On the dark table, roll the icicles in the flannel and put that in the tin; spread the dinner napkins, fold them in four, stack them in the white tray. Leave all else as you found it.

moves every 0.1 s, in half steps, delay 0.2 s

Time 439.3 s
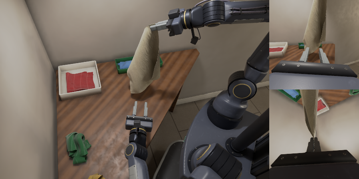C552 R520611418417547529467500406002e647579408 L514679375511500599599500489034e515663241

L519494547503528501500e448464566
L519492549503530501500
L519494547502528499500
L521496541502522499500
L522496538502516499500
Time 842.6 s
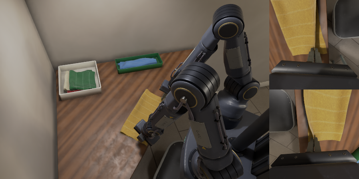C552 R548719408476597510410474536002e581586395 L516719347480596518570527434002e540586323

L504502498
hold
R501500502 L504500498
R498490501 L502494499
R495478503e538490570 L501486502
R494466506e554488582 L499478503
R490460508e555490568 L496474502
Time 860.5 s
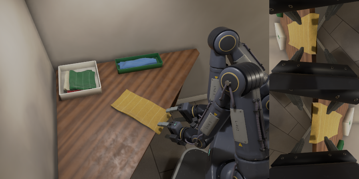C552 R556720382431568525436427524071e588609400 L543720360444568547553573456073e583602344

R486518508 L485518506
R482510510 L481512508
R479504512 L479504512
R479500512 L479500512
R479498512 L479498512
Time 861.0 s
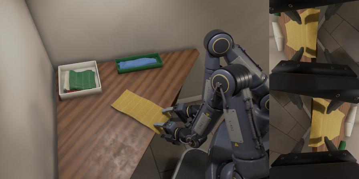C552 R550724385431568525436427524071e586613402 L538724363444568547553573456073e578607347

R484490509 L484490509
R493484504 L491484505
R497486499 L498488501
hold
L502498499
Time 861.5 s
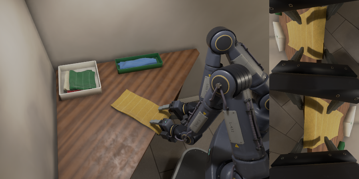C552 R547722387431568525436427524071e588611403 L534722365444568547553573456073e577605345

R502500499
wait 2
R504494498 L502492499
R507488496 L504486498
R506486494 L505484497
R506486494e508484489 L504486498
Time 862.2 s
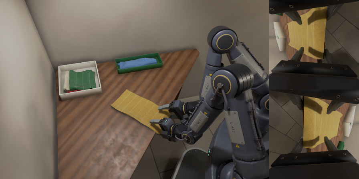C552 R547721387431568525436427524071e588610403 L534721365444568547553573457073e577604344

R505484497 L503486496
R504484498 L503484496
R504484498 L504484498
R504486498 L502486499
R502492499
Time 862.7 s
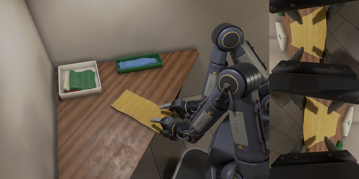C552 R548718386431568525436427524071e591606402 L535717365444568547553573456073e579600341

R501496497
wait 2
L502498499
hold
R502498499500500500496 L502498499500500500496
hold
R500500500
L501500497
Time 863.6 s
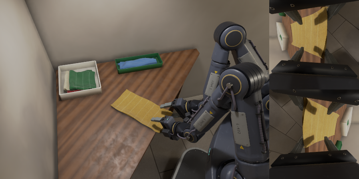C552 R548716386431568525436427524071e593604401 L535716365444568547553573456073e580599340

R502500499500500500496 L501500497501500502496
L502500499
R502498499500500500496 L502498499500500500496
L500498500
R502498499500500500496 L500500500500500500496
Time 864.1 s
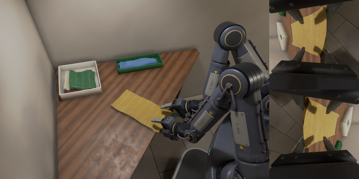C552 R548716386431568525436427524064e592604401 L535716365444568547552573457065e580599340

hold
R502498499500500500496 L502498499500500500496
hold
R499500498501500502496 L501498497500500500496
hold
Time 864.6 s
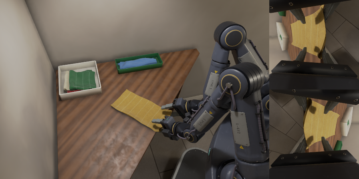C552 R548716386432568525436427524052e593604402 L535716365444568547553573456053e580599340

R502498499500500500496 L500498500500500500496
R502498499
R502498499500500500496 L502500499501500502496
hold
R502498499500500500496 L502500499500500500496
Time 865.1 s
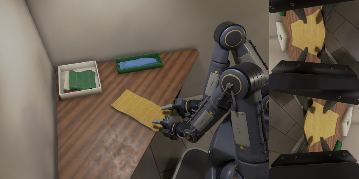C552 R548716386431568525436427524039e592604402 L535716365444568547553573456041e580599340

hold
R501500497502500499496 L500498500500502500496
hold
R500498500500500500496 L501498497500500500496
hold
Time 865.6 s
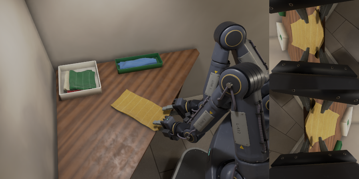C552 R548716386432568525436427523032e592604401 L535716365444568547552573456033e580599340

R502498499500500500496 L502500499500500500496
hold
R502500499500500500496 L500498500500500500496
hold
R502498499501500502496 L502498499501500502496
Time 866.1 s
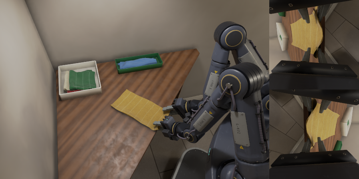C552 R548716386432568525436427523019e593604401 L535716365444568547552573456021e580599340

hold
R501500497500500500496 L502500499500500500496
hold
R502498499500500500497 L502498499500500500497
R502498499 L502498499
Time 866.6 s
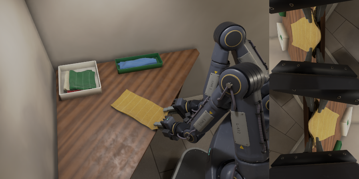C552 R548716386431568525436427523012e592605401 L535716365444568547552573456013e580599340

R502498499500500500497 L501498497500500500497
hold
L502500499500500500497
hold
L500498500
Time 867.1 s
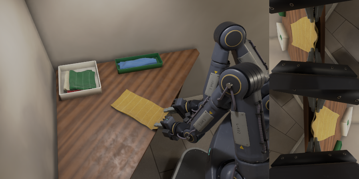C552 R548716386431568525436427523002e592604401 L535716365444568547552573456003e580599340

L499498498500500500505
L501500497
R502500499
L502500499
R502500499 L502500499
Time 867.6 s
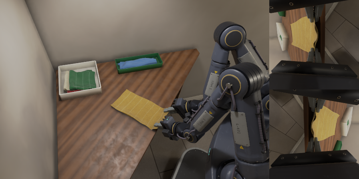C552 R548716386431568525436427523002e592604401 L535716364444568547552573456002e580599340

R501500497 L501502497
hold
R501500497
R502500499 L502500499
R502500499
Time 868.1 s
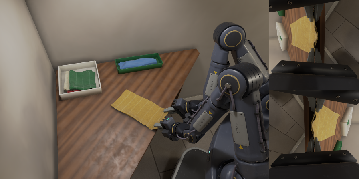C552 R548717386431568525436427523002e592605401 L535717364444568547552573456002e580600340

L502500499
R502500499 L501500497
hold
L502500499
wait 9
R498488501496502500500 L500488500504500495500
R495476503493504499500 L498474501510502490500
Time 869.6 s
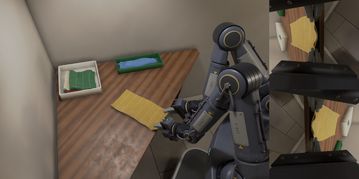C552 R548717386431568525436427523002e592605401 L535717364444568547552573456002e580600341

R491462505488508500500 L495462503514502483500
R488452507486510499500 L491452505516504480500
R483444511489508497500 L487444509515504481500
R478442514493504492500 L482440512508504482500
R475438516494502489500 L476436515503504485500
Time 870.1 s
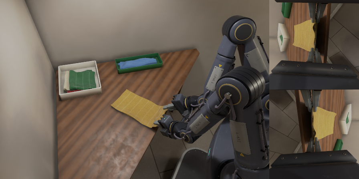C552 R546709387433571523437430533002e601597403 L534710365453569555560570462002e571592326

R471434518496500489500 L472434515502504487500
R471436518497500490500 L472436515502502487500
R470436516497500490500 L472436515501502486500
R469436519499500489500 L473436517500504487500
R469438519499500489500 L473436517500504488500
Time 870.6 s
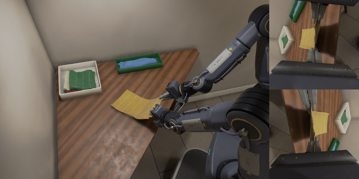C552 R539693392440577521432437538002e618585398 L527693369465573559568563463002e568583300

R469440522497496490500 L474436519500496491500
R468440524499490494500 L475438521499490494500
R467440527503486496500 L477438524499484498500
R464442526504484498500 L478442523498480501500
R463444529502482499500 L478444523496478502500
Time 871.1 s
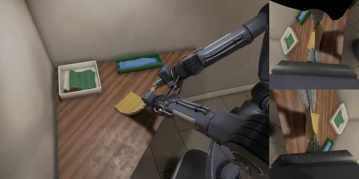C552 R528674398446582516425444535002e625584403 L518674375470576557575556465002e566582287

R462442530502482499500 L477442524495478503500
R462444530503482501500 L477444524496478502500
R461444528504482500500 L477444524496478502500
R461444528504482500500 L481444524496480502500
R463442529503482501500 L484442525496478502500e522498540
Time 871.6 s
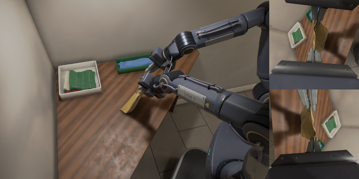C552 R519660406445583510420444523002e625586409 L512660381459578548580556478002e573580293

R469444526504480503500 L488446525497474504500
R472448524505476509500 L496448525498470508500
R476450522507474512500 L501450522497468511500
R478450523507474512500 L504448523498468513500
R479452520506474511500 L505450522498468513500
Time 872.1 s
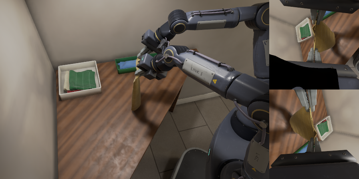C552 R509645413442581502419442505002e621591415 L508645388447577535581558495002e580579304

R479452520506474511500 L505452522500468512500
R484462516506480511500 L505464518500474509500
R490474510504486507500 L503474510499484507500
R495486503502492504500 L502486504499492503500
R499496498 L502494499
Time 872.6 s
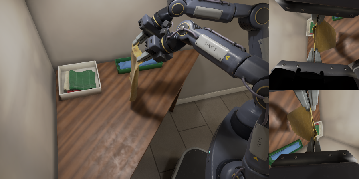C552 R503632420434575491427434483002e619596421 L509632395432571515573566518002e589582319

hold
R501498497
hold
hold
R501498497
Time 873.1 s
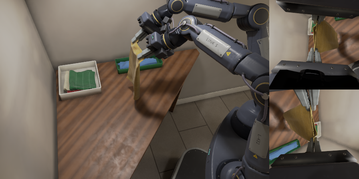C552 R502631420434574489428433481002e619596421 L509631396431571513572567519002e589583320

R500498496 L502498495
hold
L503498496
hold
R503498496
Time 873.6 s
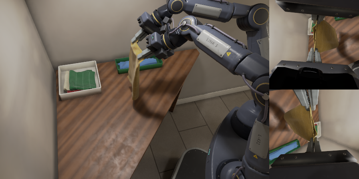C552 R502631420434574489428433481002e619596421 L509631395431571514572567519002e589583320

hold
hold
hold
hold
hold
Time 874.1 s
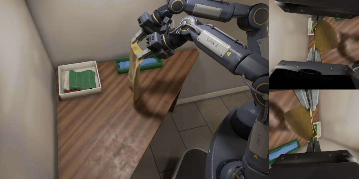C552 R502631420434574490428433481002e619596421 L509631395431571514572567519002e589583320

hold
hold
hold
hold
hold
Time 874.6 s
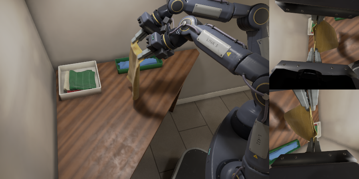C552 R502631420434574490428433481002e619596421 L509631395431571514572567519002e589583320

hold
hold
hold
hold
B503500500
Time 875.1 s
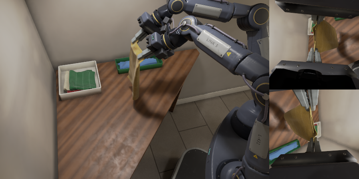C552 R502631420434574490428433481002e619596421 L509631395431571514572567519002e589583320

B513500500
B526500500
R494502501500500500500 B538500500
B548500500
B554500499
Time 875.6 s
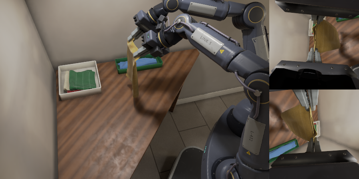C552 R496631423434574490428433481002e614597423 L503631399431571514572567519002e584583322

B559500499
B561500500
B559500500
B556500499
B550500499
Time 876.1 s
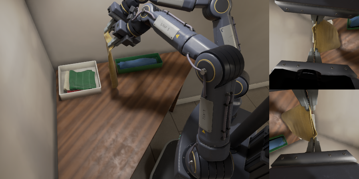C552 R467631439434574490428433481002e587597438 L474631414431571514572567519002e557583337

B542500500
B530500500
B518500500
L504498495501500502500
hold
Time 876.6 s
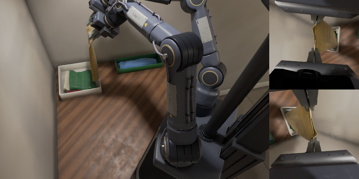C552 R448631450434574490428433481002e566596450 L454631426431571514572566519002e535582349

hold
hold
hold
hold
hold
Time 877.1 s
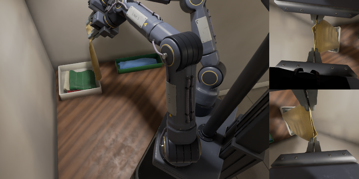C552 R447631450434574490428433481002e564596451 L454631426431571514572567519002e534583350

hold
hold
hold
hold
hold
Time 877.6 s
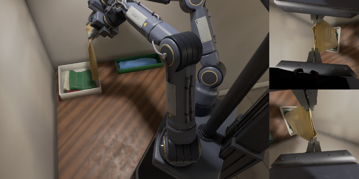C552 R447631450434574490428433481002e564596451 L454631426431571514572567519002e534583350

hold
hold
hold
hold
hold
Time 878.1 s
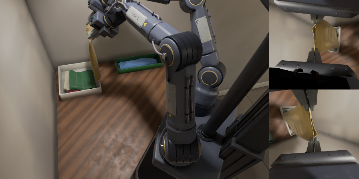C552 R447631450434574490428433481002e564596451 L454631426431571514572567519002e534583350

hold
hold
hold
hold
hold
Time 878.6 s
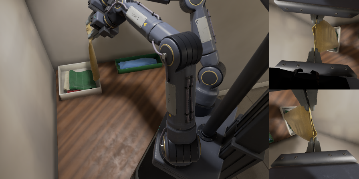C552 R447631450434574490428433481002e564596451 L454631426431571514572567519002e534583350

hold
hold
hold
hold
hold
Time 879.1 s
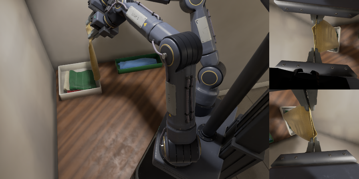C552 R447631450434574490428433481002e564596451 L454631426431571514572567519002e534583350

hold
R493502495 L493500495
R484504493 L484502491
R481506490 L479504491
R481504490 L481504490
R486510492 L486510492
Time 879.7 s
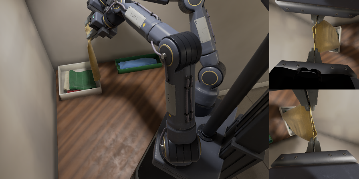C552 R445632450434574490428433481002e561598450 L452632425431571514572567519002e533583350

R492514493 L492516493
R495518496 L495518496
R499522498 L498520496
R504522498 L504522498
R506520499 L506522499
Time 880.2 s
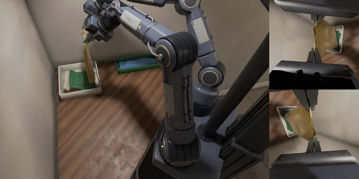C552 R442635448434574490428433481002e559599450 L448635424431571514572567519002e531583350

R506520499 L506518499
R504518500 L506516499
R504510498 L504508498
hold
hold
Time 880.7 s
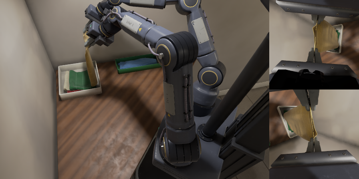C552 R443641449434574490428433481002e560599452 L449641424431571514572567519002e532584351

hold
hold
hold
hold
hold
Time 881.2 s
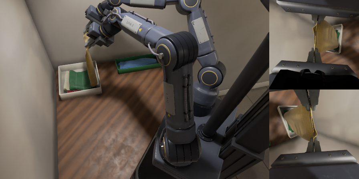C552 R443642449434574490428433481002e560599452 L449642424431571514572567519002e532584351

hold
hold
hold
hold
hold
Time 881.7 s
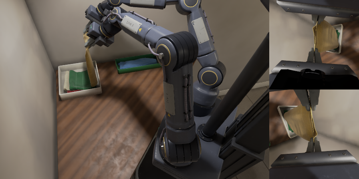C552 R443642449434574490428433481002e560599452 L449642424431571514572567519002e532584351

hold
R512504500 L512504500
R523508504501500497500 L523510504501500497500
R526510506503500496500 L528512505
R526510506503500496500 L528510505503500496500
R528510505501500497500 L528510505502500495500
